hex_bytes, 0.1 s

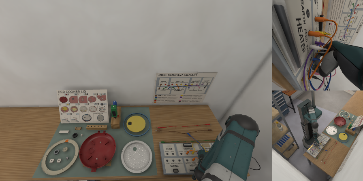R 491 913 332, 77 63 7, -6 -4 100, 0, tips 17 35 107, 18 55 109, 7 45 62. Base. Camera 960, 0 66 75, 100 0 0

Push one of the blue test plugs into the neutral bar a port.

81E7FE816800800800FED800800800800800800800800800800800800
